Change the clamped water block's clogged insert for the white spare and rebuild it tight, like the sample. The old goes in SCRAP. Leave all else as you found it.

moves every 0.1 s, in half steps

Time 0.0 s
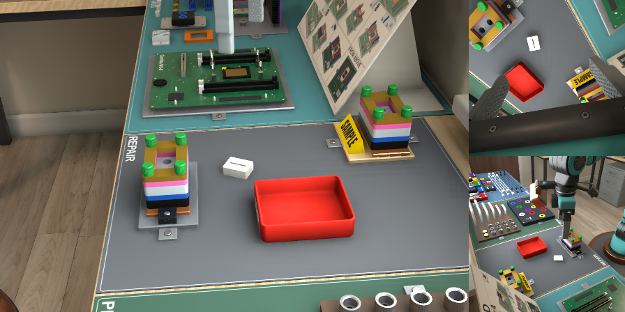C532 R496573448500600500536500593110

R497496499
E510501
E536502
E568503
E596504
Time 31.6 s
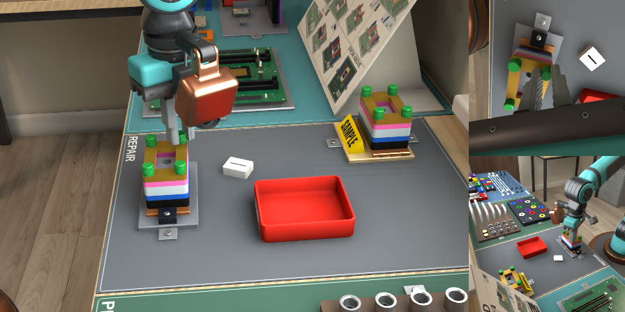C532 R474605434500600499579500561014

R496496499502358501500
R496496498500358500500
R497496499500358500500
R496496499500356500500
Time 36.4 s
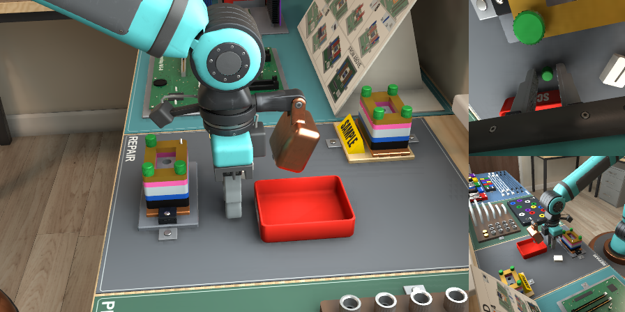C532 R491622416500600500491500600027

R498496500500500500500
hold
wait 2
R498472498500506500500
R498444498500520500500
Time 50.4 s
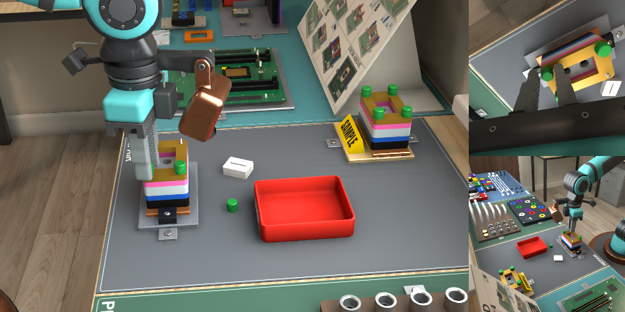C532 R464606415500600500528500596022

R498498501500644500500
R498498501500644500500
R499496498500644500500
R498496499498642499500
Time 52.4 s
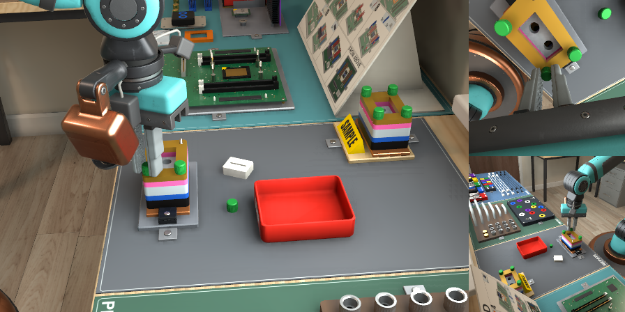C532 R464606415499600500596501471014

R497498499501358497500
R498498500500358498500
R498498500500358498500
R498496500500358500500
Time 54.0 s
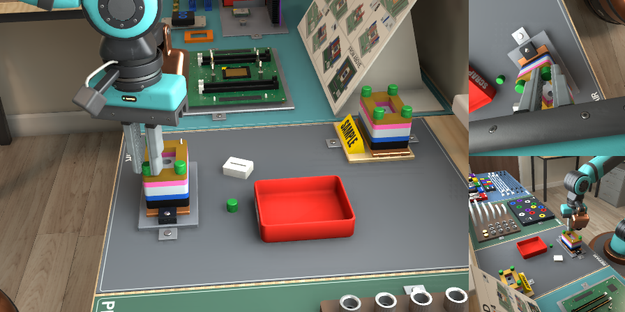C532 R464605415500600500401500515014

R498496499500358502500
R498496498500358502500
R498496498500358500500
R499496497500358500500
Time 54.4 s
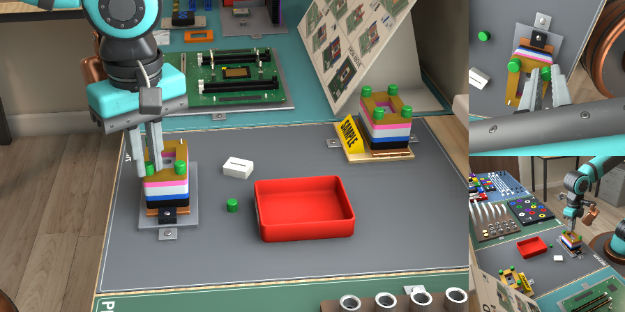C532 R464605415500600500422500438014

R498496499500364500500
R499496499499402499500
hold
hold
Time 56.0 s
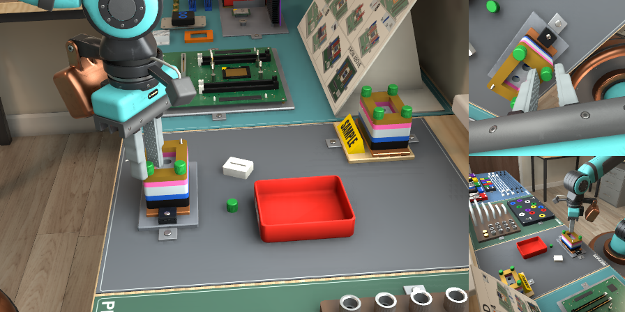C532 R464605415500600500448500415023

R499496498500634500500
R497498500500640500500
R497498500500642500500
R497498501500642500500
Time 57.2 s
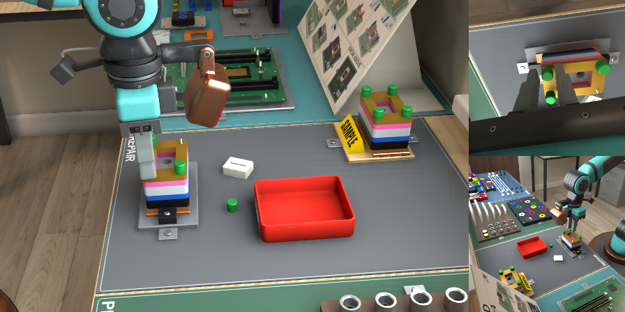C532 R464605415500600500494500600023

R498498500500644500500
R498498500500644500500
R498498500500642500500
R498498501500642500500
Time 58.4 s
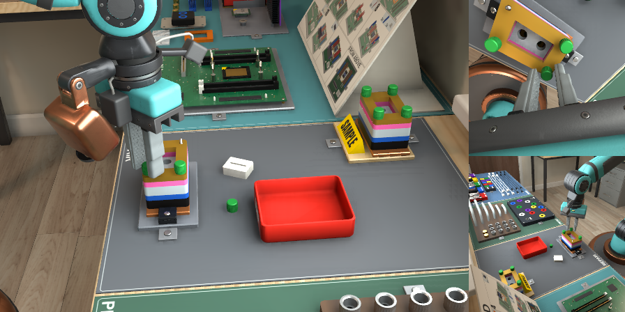C532 R464605415500600500568499427023

hold
R498498499500524500500
hold
hold
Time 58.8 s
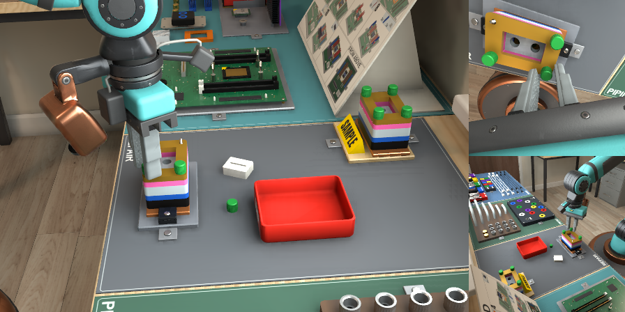C532 R464605415500600500554500416023

hold
R498498499500454500478
R498498499500408500500
R498498499500372500500
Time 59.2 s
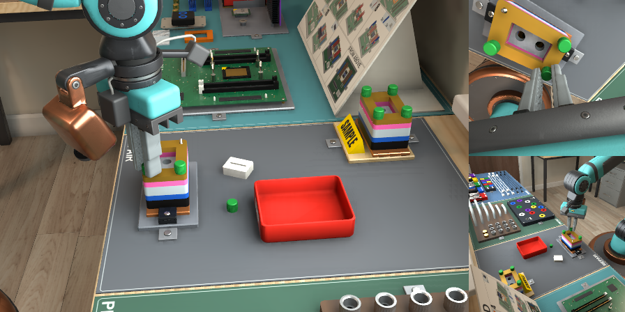C532 R464605415500600500577500436014

R499498499500362500500
R499498498500358500500
R498498501500358500500
R498498500500358500500
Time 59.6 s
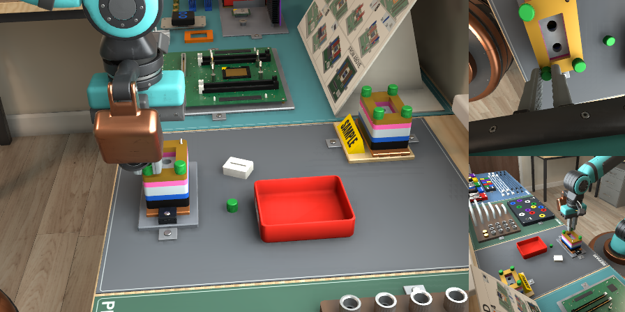C532 R464605415500600500599500511014

R498498500500358500500
R498498500500358500500
R498498499500356500500
R497498500500356500500
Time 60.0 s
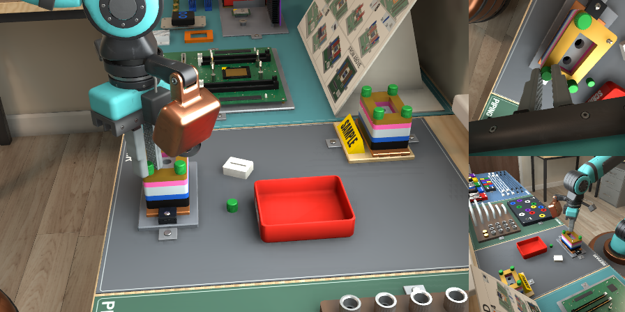C532 R464605415500600500559500581014

R497498500500358500500
R497498499500358500500
R497498499500358500500
R498498498500358500500
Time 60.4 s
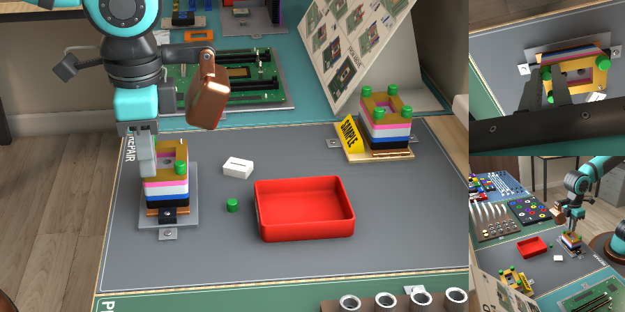C532 R464605415500600500481500598014

R496498498500358500500
R496498499500358500500
R496498498500356500500
R497498497500356500500
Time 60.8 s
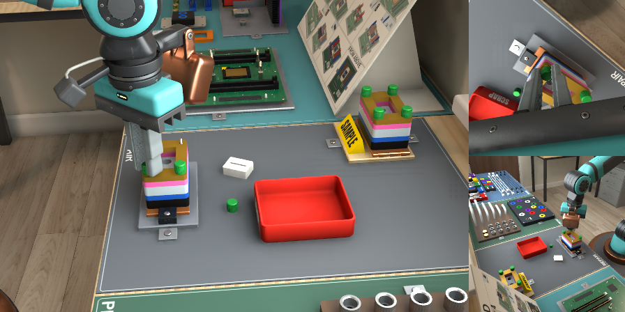C532 R464605415501600500415500553014

R498498497500358500500
R496498497498358501500
R498498499498358500500
R498498498498358500500
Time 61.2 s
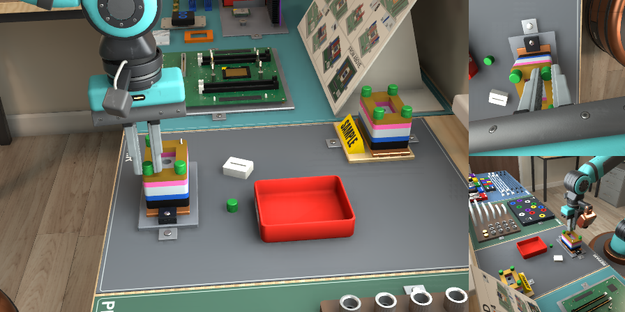C532 R464605415500600500401500484014

R498498498500358502500
R499498497499358502500
R499498497500364500500
R499498499500402500500
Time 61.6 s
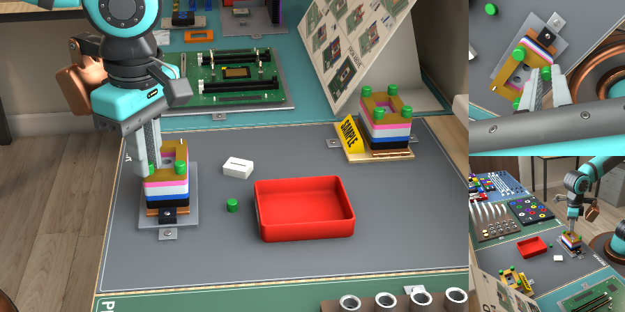C532 R464605415500600500451500413014

hold
R499498498
hold
hold
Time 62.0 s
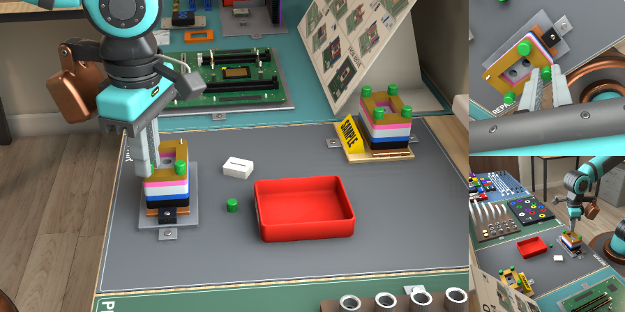C532 R464605415500600500464500407014

hold
R499498498499546498510
R499498498497590499508
R497498499498626501500
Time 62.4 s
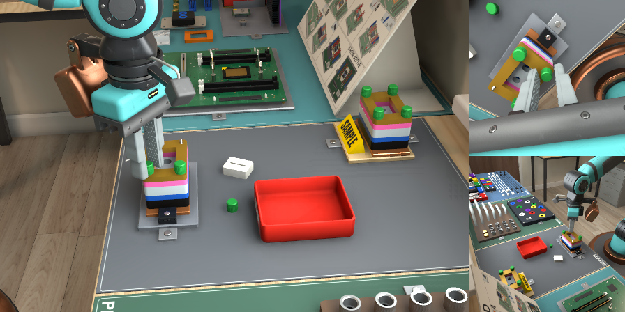C532 R464605415500600500438500421022

R497498499500638500500
R497498500500642500500
R498498499501642498500
R498498499500642500500
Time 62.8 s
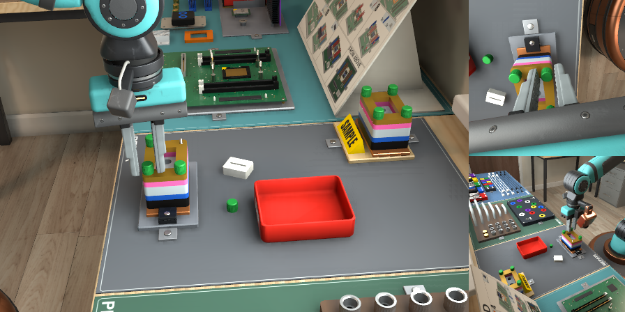C532 R464605415500600500402499480022

R498498500500642500500
R498496500500644500500
R498496500500644498500
R498496501499642498500
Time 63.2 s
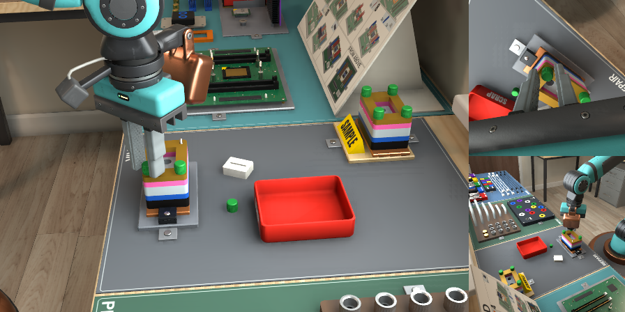C532 R464605415499600500419499559022

R497498500499642498500
R497498500500642500500
R498498499500642500500
R498498499500642500500
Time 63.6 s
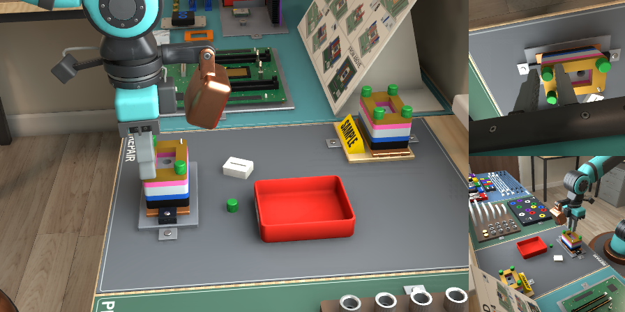C532 R464605415500600500498500600022

R498498500500642500500
R498498500500642500500
R498498501500642500500
R497498499499644498500
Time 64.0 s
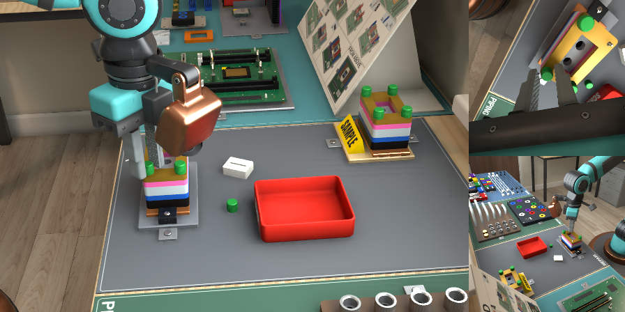C532 R464605415500600501571500570022

R499498498499644498500
R498498499500642500500
R500498500500642500500
R498498499499642502500
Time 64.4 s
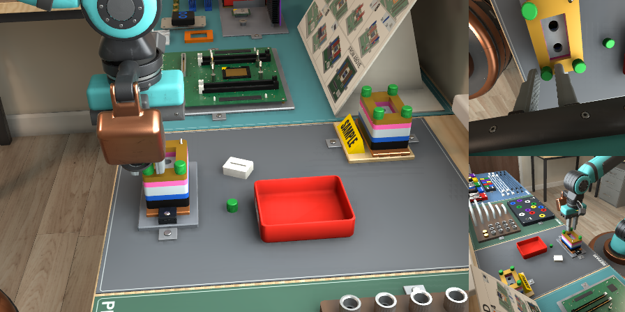C532 R464605415500600500600500495022

R498496500500642502500
R498496500500642500500
R498498501500636500500
R497498499500598500500
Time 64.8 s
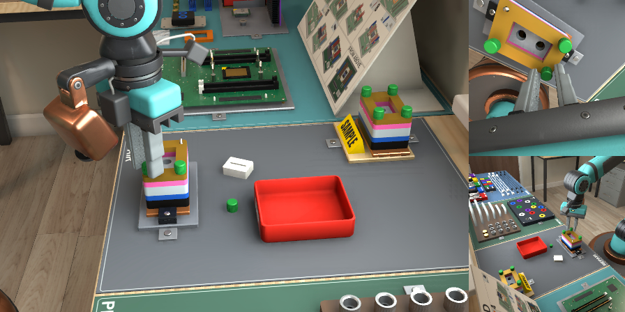C532 R464605415500600500566500425022

hold
hold
hold
hold
R499498502500500500500
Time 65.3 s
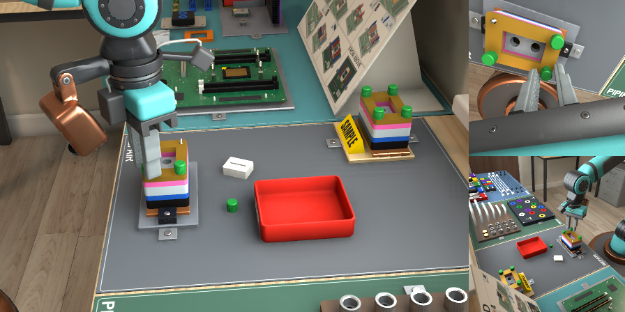C532 R464605415500600500555500416022

hold
hold
R498498499500454500478
R498498499500410500500
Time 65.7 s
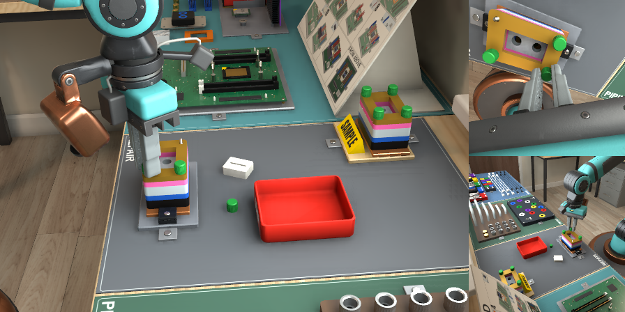C532 R464605415500600500564500423014

R498496499500374500500
R499496499500362500500
R499496498500358500500
R497496499500358500500
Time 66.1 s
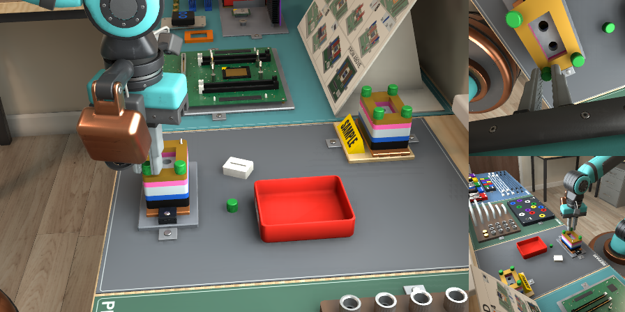C532 R464605415499600500600501491014

R498496498500358498500
R498496498500358498500
R498496500500356498500
R498496499500356500500
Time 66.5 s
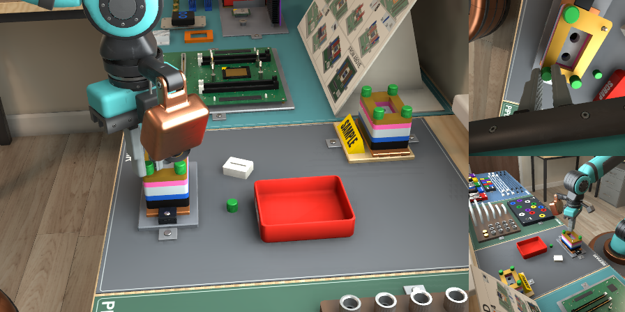C532 R464605415500600500574500567014

R498496499500358500500
R499496499500358500500
R497496499500358500500
R497496499502358499500
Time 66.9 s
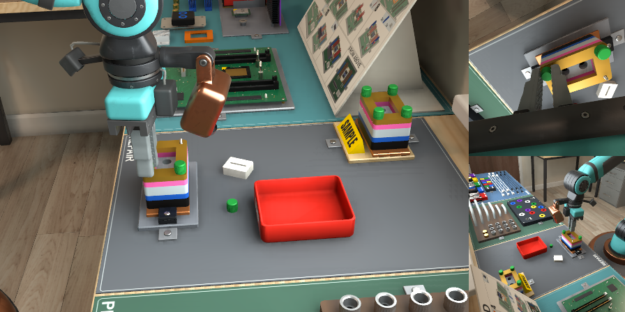C532 R464605415500600500502500600014

R498496498502358500500
R498494498500358500500
R498494499500356500500
R498494499500356500500
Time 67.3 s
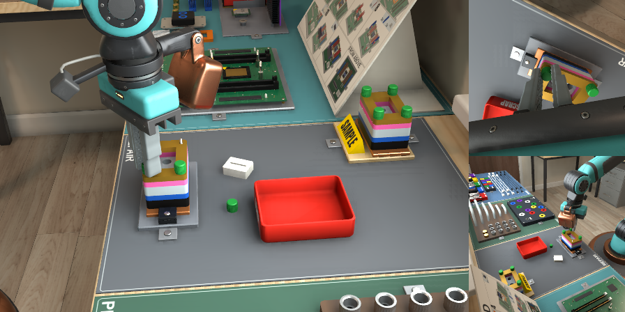C532 R464605415500600500428500569014

R498494499500358500500
R499494498500358500500
R497494499500358500500
R498494499500358500500
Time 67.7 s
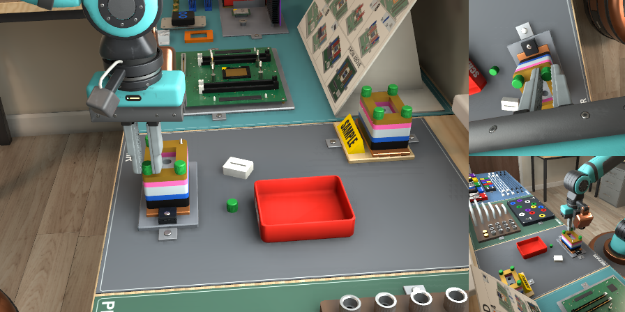C532 R464605415500600500400500505014

R498494498500358500500
R498494498500358500500
R499494497500356500500
R498496499500364500500
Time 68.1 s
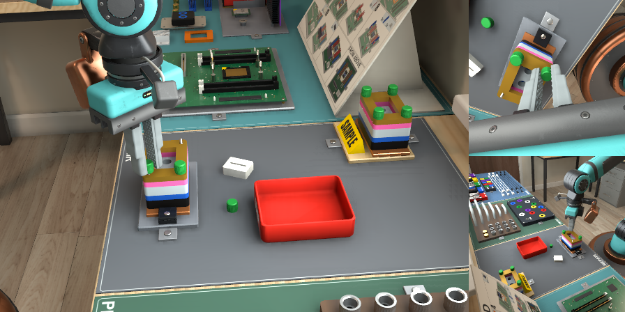C532 R464605415500600501436500423014

R499498499499402501500
R497498499
hold
hold
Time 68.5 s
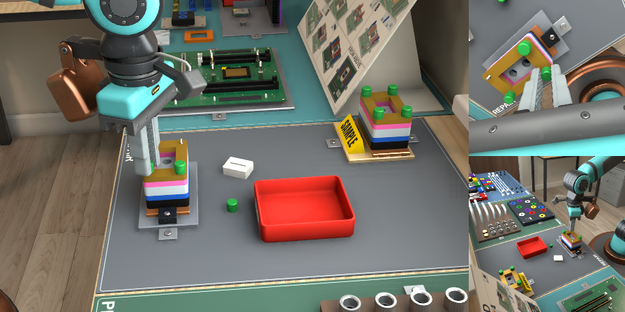C532 R464605415499600500464500407014

hold
hold
R497486499499530498500
R499476496499562498500
R495474478499596498500
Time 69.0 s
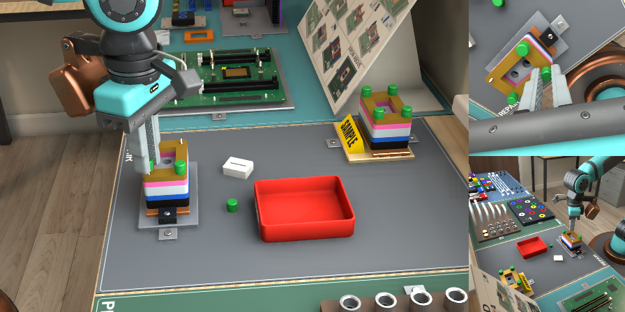C532 R464604415500600500457499410014

R492480456502618499500
R489488443502630499500
R488492440500636500500
R486498442500636500500
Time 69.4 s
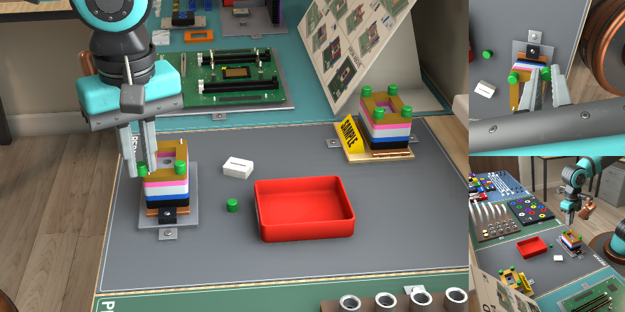C532 R463601409500600500410500456014

R487504444500638500500
R488514447500638500500
R492524456498638500500
R495538470498638500500
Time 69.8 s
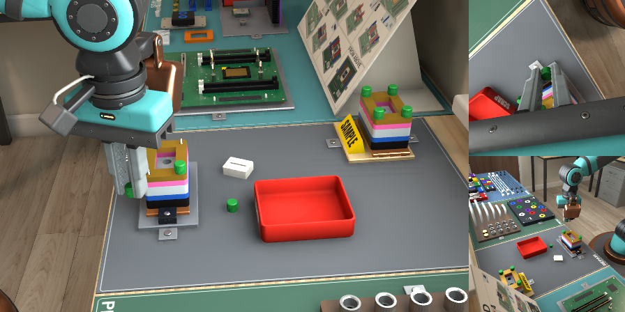C532 R461603399500600501409499543014

R497548484498638501500
R497554492499638498500
R497554497499634499500
R497556501499612497500
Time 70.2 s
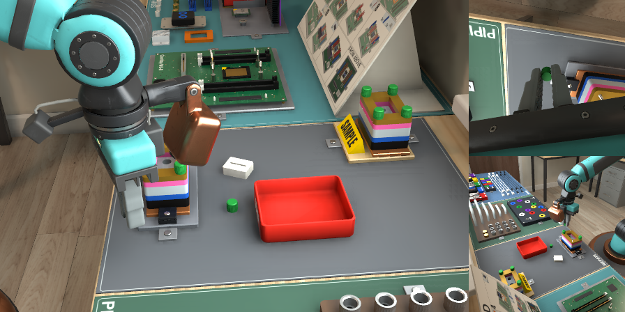C532 R461612396500600500467500594014

R497556501500584500500
R498550502500550500500
R498542500
R498524500
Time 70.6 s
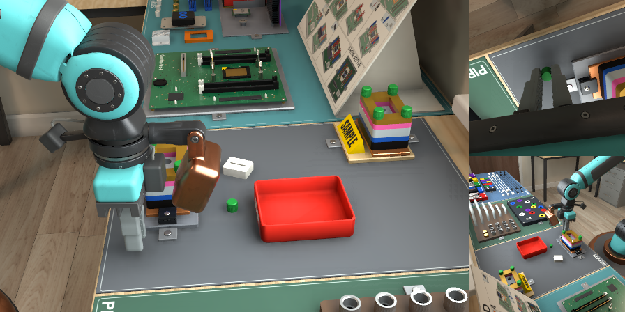C532 R461621396499600500504500600014

hold
hold
hold
R498498500500500500513
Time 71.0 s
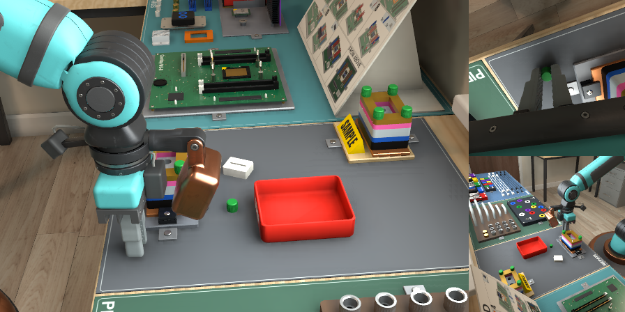C532 R461622396500600500505500600014

hold
hold
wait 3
R498470500500506500500
R498440500500518500500
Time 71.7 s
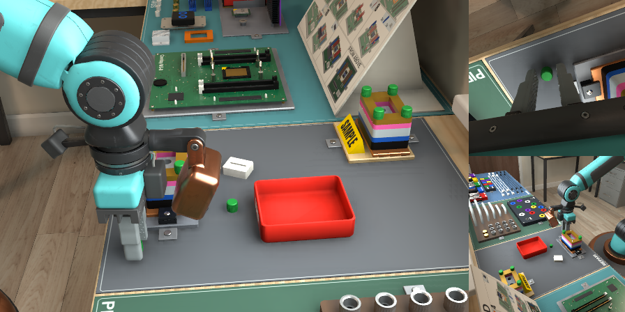C532 R461622397500600500505500600027

R498410500500554498500
R500398502500592498500
R501408520500618500500
R503422543500626500500
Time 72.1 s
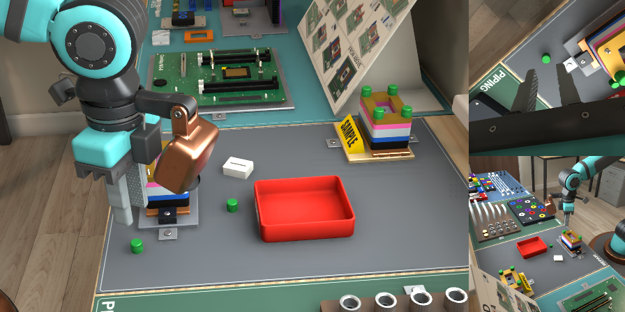C532 R461606397500600500546500589027

R503448566500626500500
R503472582500624500500
R502488591500622500500
R504496594500620500500
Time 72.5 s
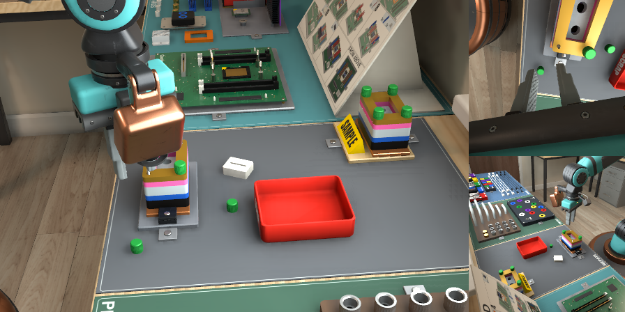C532 R462600407500600500590500545027

R502498598502620501500
R503500607502618500500
R505502612502616500500
R502510589500606500500
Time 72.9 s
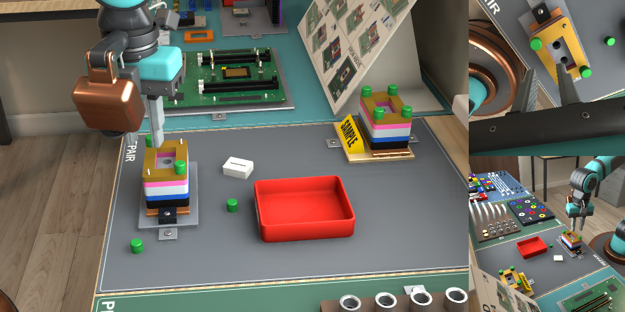C532 R463600427500600499595500470027

R502522552502596499500
R499528521502574499500
R498528504503554501500
R497518500500532500500
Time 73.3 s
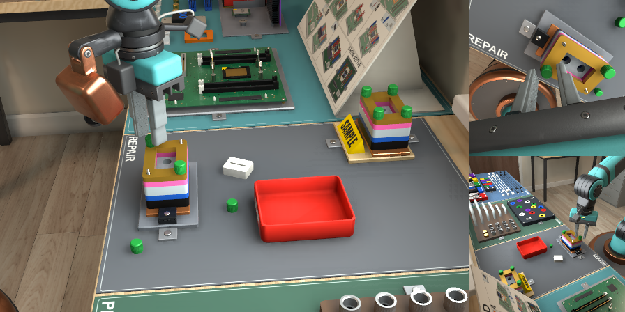C532 R463605433500600500571500430027

R499508499500516500500
hold
R499498499
hold
hold
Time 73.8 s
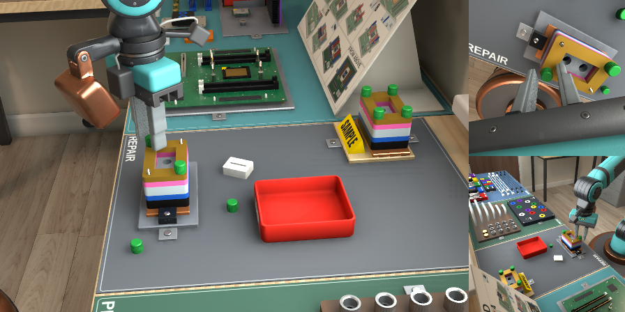C532 R463606433500600500566500425027

R498498499500454500473
R498498499500408500500
R497498500500374500500
R497498500500362500500
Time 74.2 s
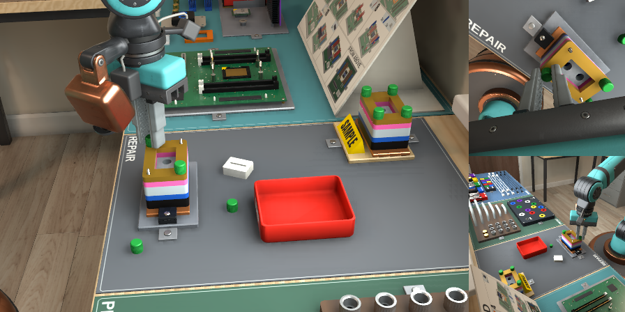C532 R463606433500600500590500456014

R497498499500358500500
R498498499500356500500
R498498498500356500500
R498498498500358500500
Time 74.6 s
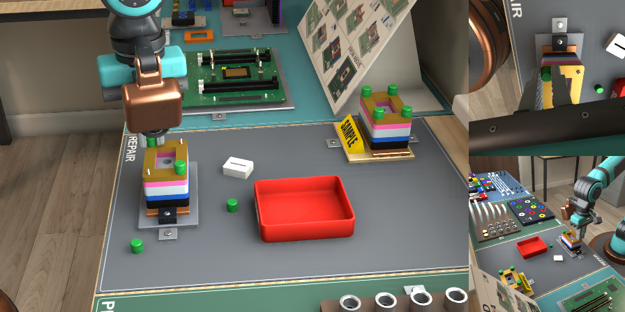C532 R463606433500600500593500536013

R499498497501358498500
R498498499501358498500
R499498499501358499500
R499498498500358500500
